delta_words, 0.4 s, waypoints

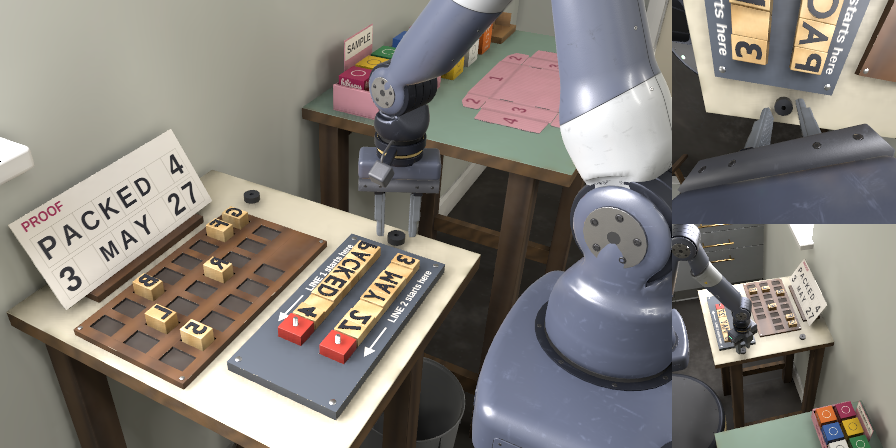R 83 578 825, 0 100 0, -100 0 7, 36. Base. Camera 607, -1 57 82, 100 1 0

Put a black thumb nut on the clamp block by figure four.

R down 13 tipaway 0 B500500500
